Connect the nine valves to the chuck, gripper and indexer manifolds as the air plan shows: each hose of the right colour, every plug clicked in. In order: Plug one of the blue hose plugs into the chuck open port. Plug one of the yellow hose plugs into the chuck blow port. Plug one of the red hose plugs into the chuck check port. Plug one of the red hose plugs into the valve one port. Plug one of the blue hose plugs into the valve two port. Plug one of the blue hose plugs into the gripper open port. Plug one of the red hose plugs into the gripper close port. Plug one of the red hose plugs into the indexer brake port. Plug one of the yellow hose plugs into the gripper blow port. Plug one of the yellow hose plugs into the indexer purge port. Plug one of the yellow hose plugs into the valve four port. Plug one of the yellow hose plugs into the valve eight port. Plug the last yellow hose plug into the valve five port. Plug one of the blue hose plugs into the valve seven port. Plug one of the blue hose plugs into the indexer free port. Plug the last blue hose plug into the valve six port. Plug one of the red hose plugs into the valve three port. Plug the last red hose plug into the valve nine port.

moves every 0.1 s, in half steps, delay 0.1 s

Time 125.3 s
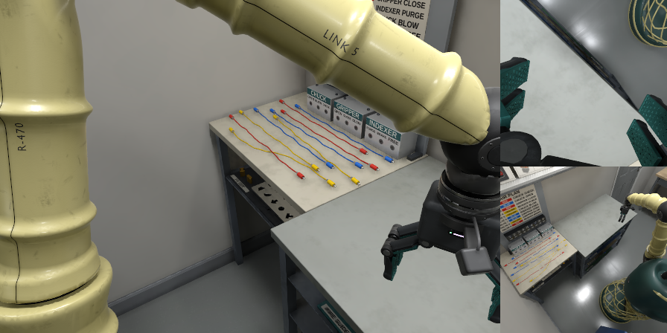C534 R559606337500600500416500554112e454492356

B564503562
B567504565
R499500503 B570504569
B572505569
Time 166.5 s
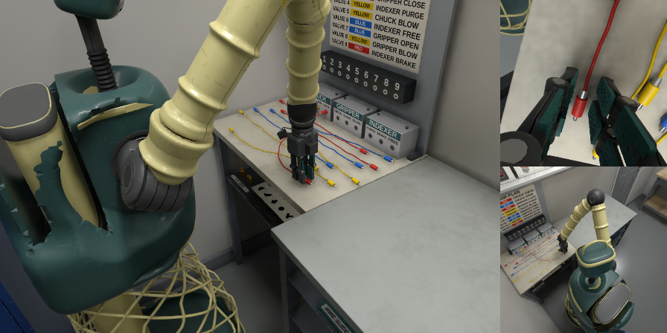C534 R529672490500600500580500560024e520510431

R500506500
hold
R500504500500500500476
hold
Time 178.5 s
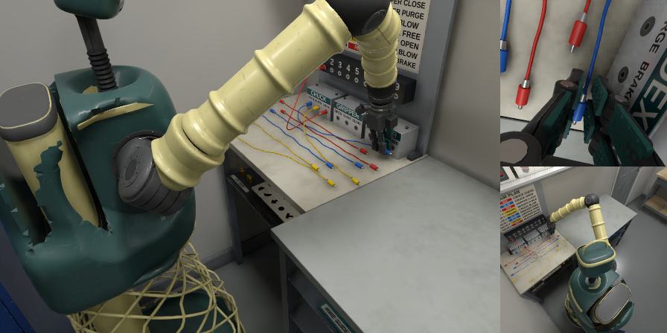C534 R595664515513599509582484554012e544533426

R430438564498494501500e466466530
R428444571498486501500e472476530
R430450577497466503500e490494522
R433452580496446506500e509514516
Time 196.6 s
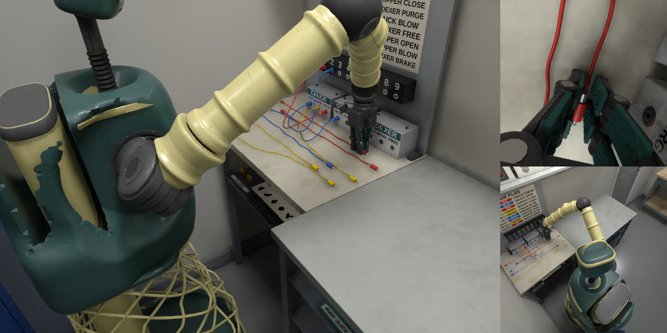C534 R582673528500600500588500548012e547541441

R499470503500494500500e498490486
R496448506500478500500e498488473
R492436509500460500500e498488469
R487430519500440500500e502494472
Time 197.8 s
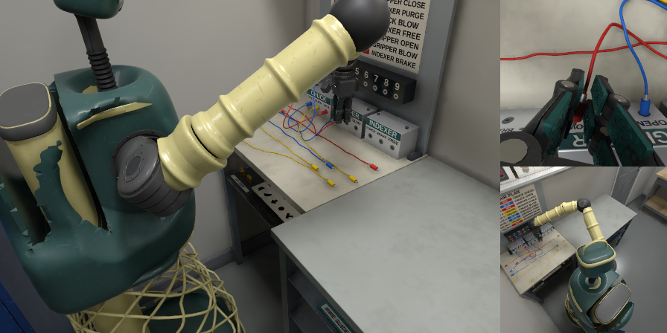C534 R568654549500600499478501597012e551546439

R480552536500456500500e513542534
R488542521500476500500
R495528510
hold
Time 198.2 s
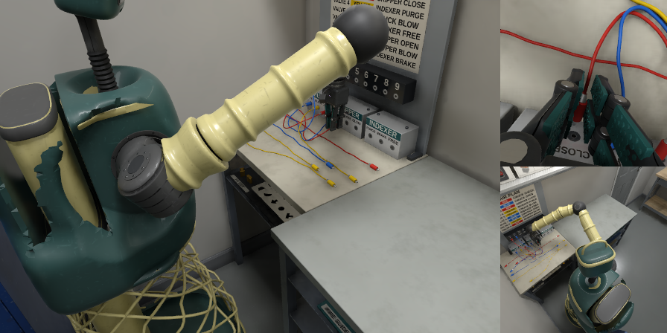C534 R565664555500600499451501587012e554554447

R500502500
hold
hold
R509502508503500501500
R516504516
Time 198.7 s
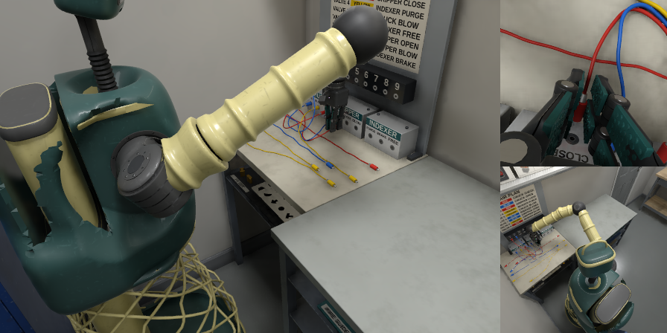C534 R565665556501600499452501588012e554556448

R518504515
R514502510
R513498508
R513498506e505512503
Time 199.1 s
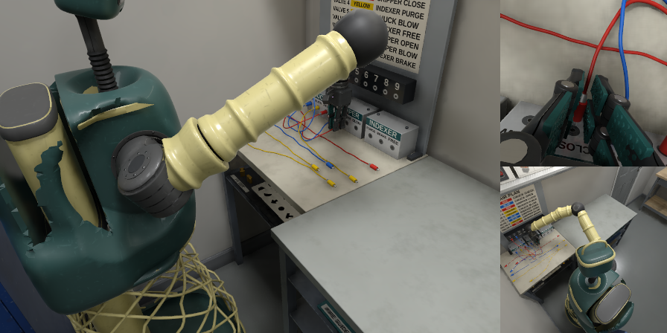C534 R569666558500600500452500588012e554558450

R513500508
R515500508
R515500508
R518500509
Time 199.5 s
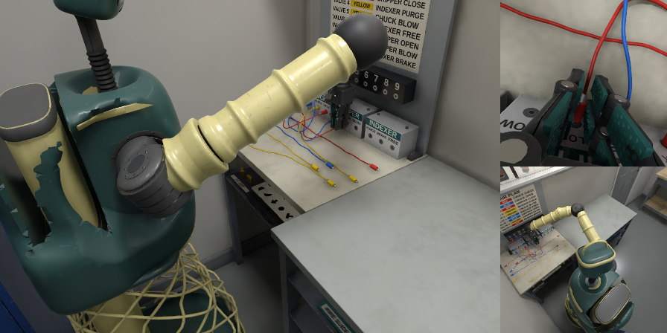C534 R570666560499600500451500587012e555560451

hold
hold
hold
R503500501
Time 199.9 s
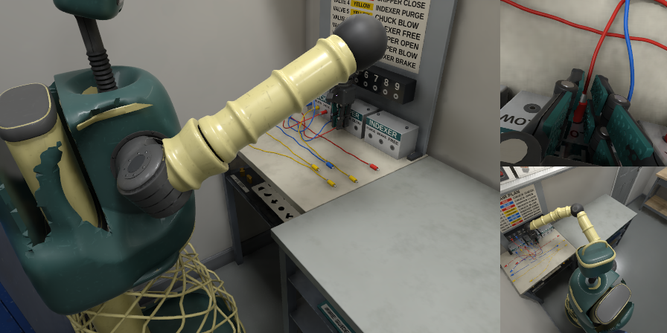C534 R571666560499600500451500587012e555560452

R497500499
hold
R497498499
hold
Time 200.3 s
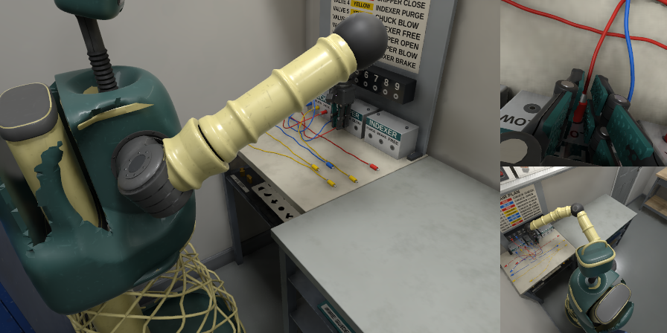C534 R571666560500600500452500587012e555559451

hold
R497500499500500500512
R500500500
hold
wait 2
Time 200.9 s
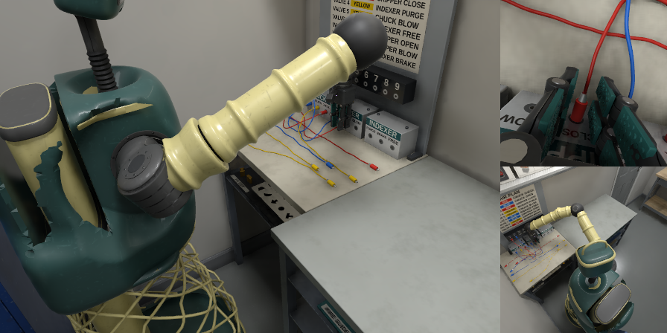C534 R571666560500600500451500587024e555559451

hold
hold
R500488500
R499474498
R498458492500508500500e496480482
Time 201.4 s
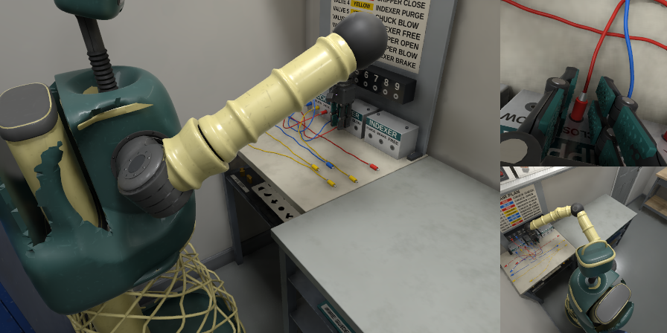C534 R571664560500600500452500587024e554558451

R494448481500518500500
R492444454500536500500
R487448428500554500505
R491456415501568502500e479436427
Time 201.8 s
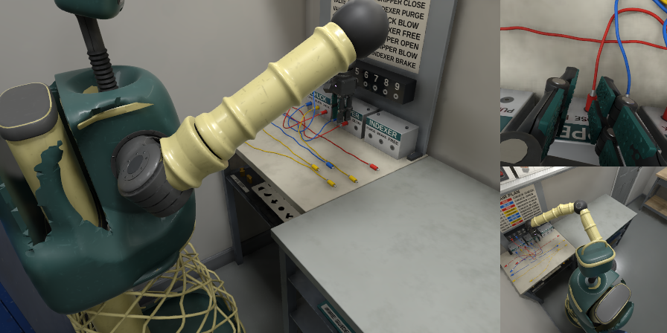C534 R570652551500600501476499597029e551547441

R497466413501574502508e479442427
R503478413499576503500e475448435
R508486413498576501509e473452442
R515494415498576501500e475458447
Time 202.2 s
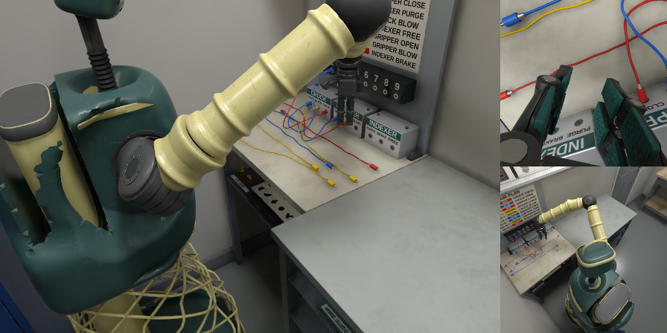C534 R570648534500600501524499597040e547538430

R525502414498576501510e478464450
R535516413499574503500
R542526415500570500500
R544534427500556500500e495494472
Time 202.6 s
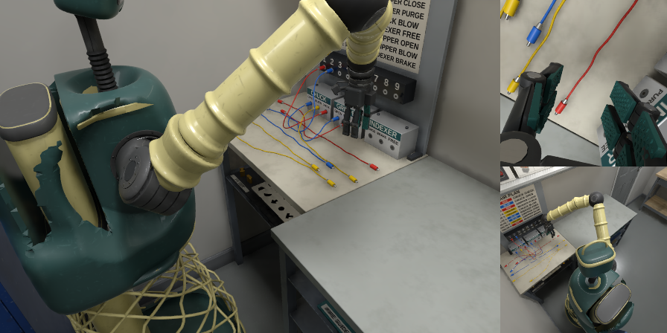C534 R576649516500600501572500569057e543530419

R542536440498540501500e508508479
R533534458498522501500
R521524474
R507512489
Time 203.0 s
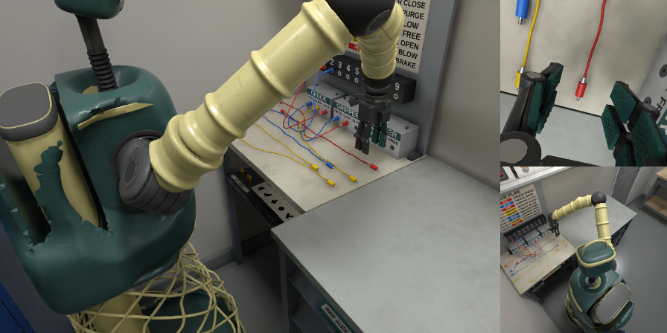C534 R585657504500600501588500548057e543531413

hold
hold
hold
R499512503500498500467
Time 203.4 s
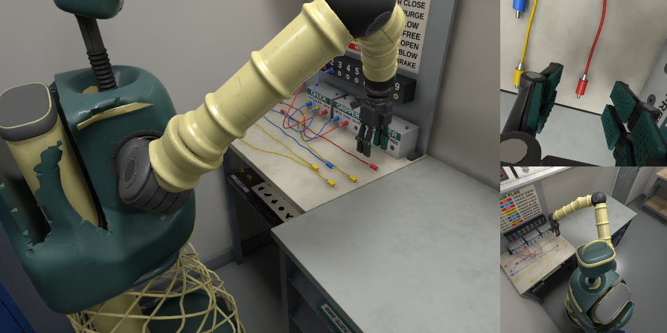C534 R585658503500600501587500549057e544531413

R499526504
R499542504e514518518
R499548504499498498500e517522520
R499546503e514522518
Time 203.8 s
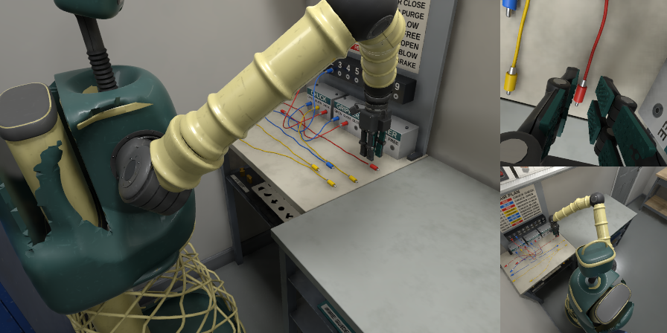C534 R585664504500600500587500550024e545533415

R499538503
R498528501500500500500
R500520500
R500512500
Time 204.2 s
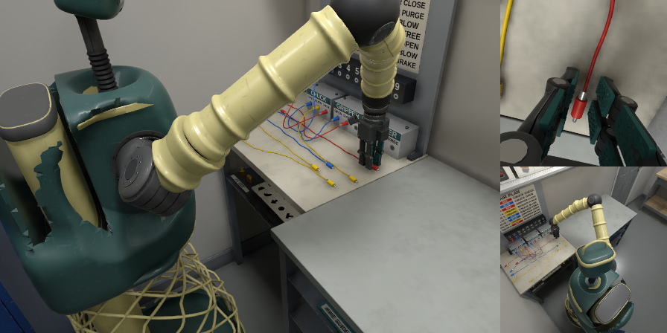C534 R585673504500600500587500550024e548537420

R500506500
hold
R500502500500500500477
hold
hold
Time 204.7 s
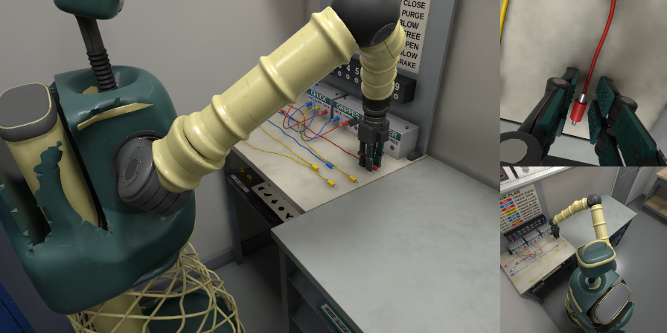C534 R585673504500600500587500550021e548537420

hold
hold
hold
R498486501500496500500
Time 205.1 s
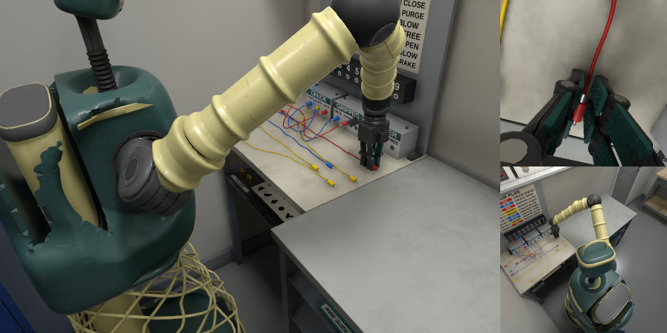C534 R585673504500600500587500550012e548537420

R499472503500490500500
R499466504500466500500e503502472
R498468507500442500500e514516464
R500478513500430500500e518524471
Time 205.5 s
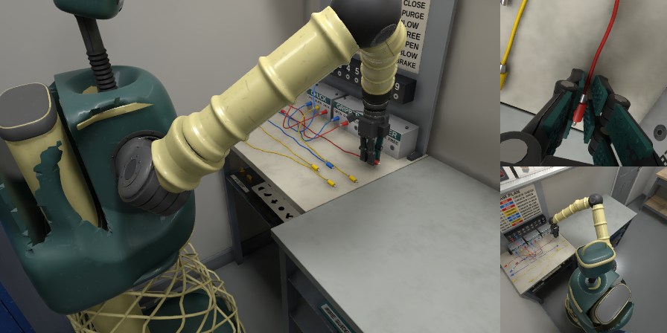C534 R584668505500600500576500565012e548537417

R500484519498424501500e519528479
R499490523498422501500e521532487
R499496523500422500500e520532491
R499498523500422500500e519532494
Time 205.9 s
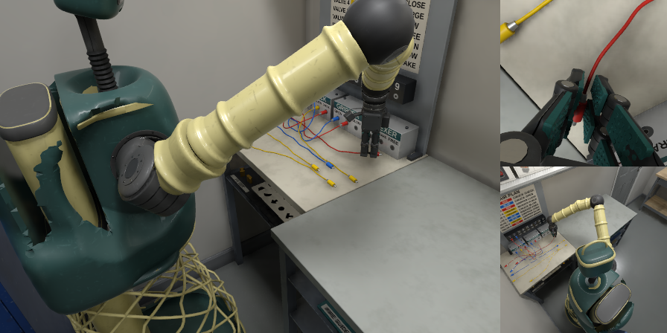C534 R584665509500600500522500598012e553544411

R499500523500422500500e520534498
R500500527500422500500e519532500
R501502529500426500500e518532505
R504504526500446500500e514526510
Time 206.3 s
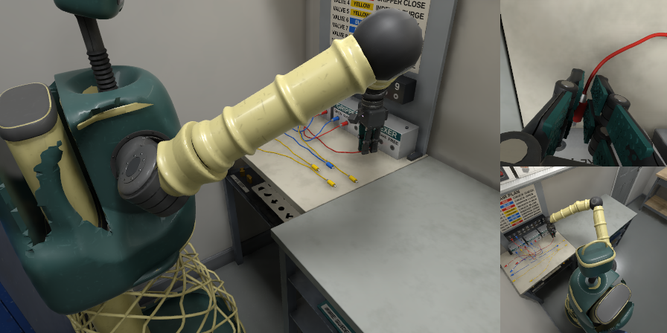C534 R585665514500600500471500596012e556550411

R507504523500468500500e511518513
R505502515500484500500
hold
hold
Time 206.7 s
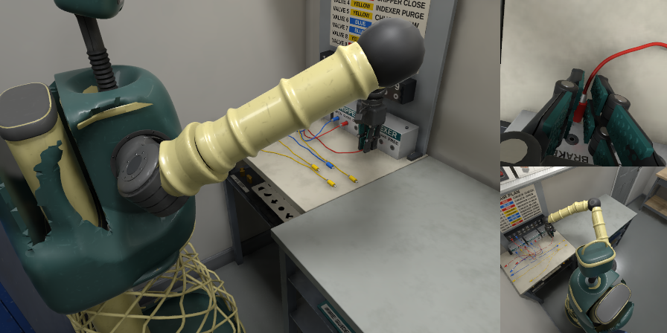C534 R586665518500600499451500587012e559554414

hold
hold
R507502510
R516504516502500499500
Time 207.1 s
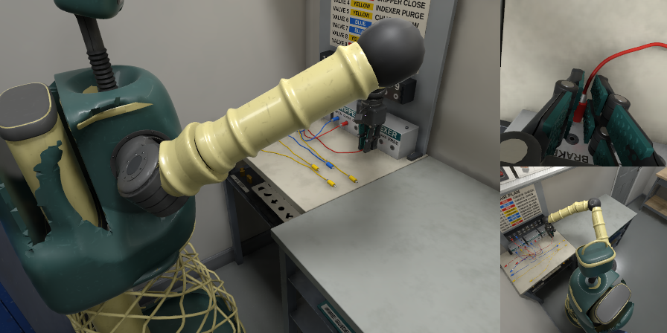C534 R586665518500600500451500587012e559554414

R518504517
R514500512
R513498508
R511498507
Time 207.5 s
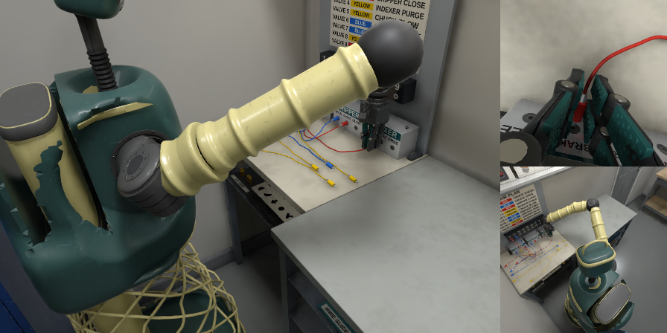C534 R590666521500600500451500587012e559555417

R513500508
R515498508
R516498510
R518500509e503510503
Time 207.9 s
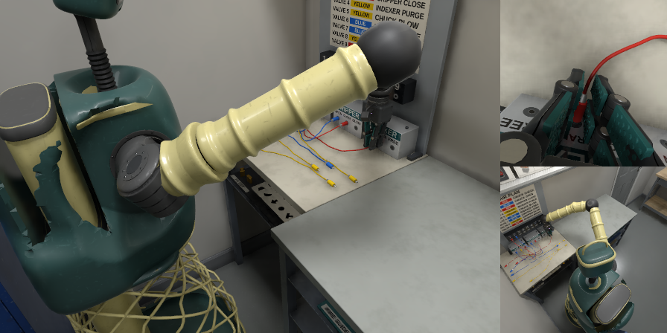C534 R592666522499600500451500587012e560556419

hold
R510500505
hold
hold
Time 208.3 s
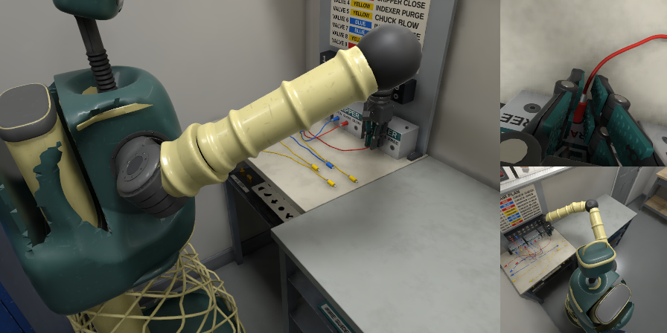C534 R592666523499600500451500587012e560558419

R503498501
R497498499
hold
R497498499
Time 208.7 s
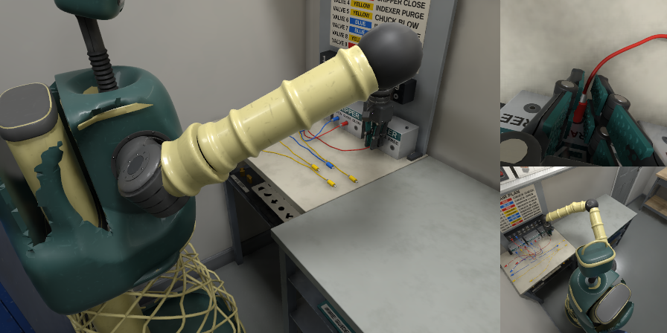C534 R592666523500600500451500587012e560557419

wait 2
R498498501500500500512
hold
R500498500
hold
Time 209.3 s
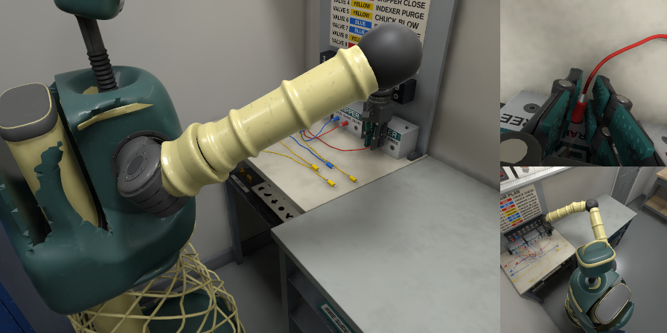C534 R592666523500600500451500587023e560557418

hold
hold
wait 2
R498488501
R498476501500502500500
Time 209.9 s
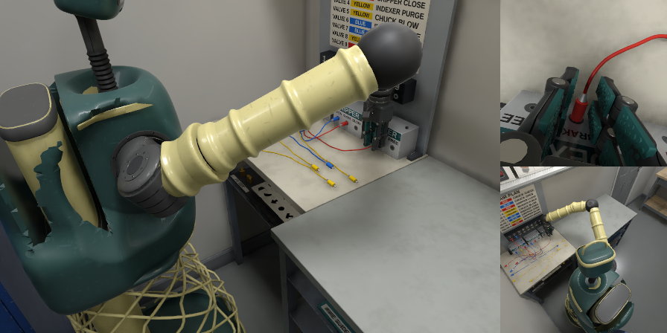C534 R592666522500600500451500587024e560557418

R493458498500508500500
R484448495500518500500e485468486
R458442488500538500500e476454478
R437446480500556500505e464438478
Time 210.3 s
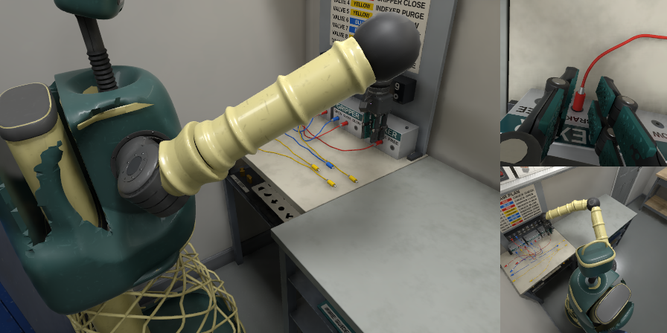C534 R590656522500600501460500592024e557552416

R426456478500568500500e457430482
R421466477500572500512e454430487
R421478477501574502500e452434494
R423490476501576502509e450438501
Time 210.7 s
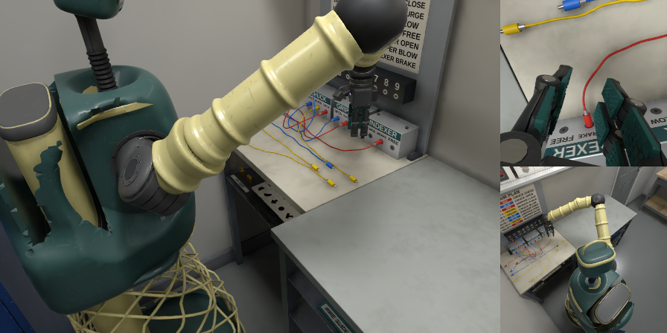C534 R574648517501600501510499600037e549538412

R421498475499576503500e450438508
R419504478499574503510e446440515
R417514478501574502500e444442522
R415524479501570502500e443444533
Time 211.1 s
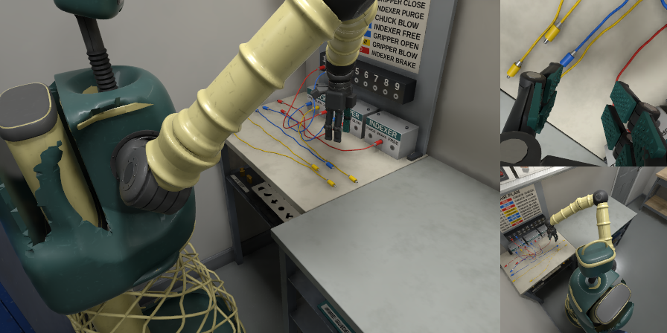C534 R555649511501600501567499574057e534521415

R421532483500558500500e451454543
R430538491500542500500
R452536501499522503500
R473526507
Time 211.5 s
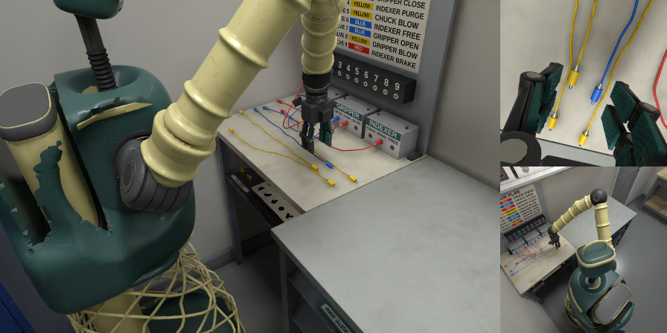C534 R540656509501600500587499549057e525513425

R489514504
R496504501
R498498501
hold
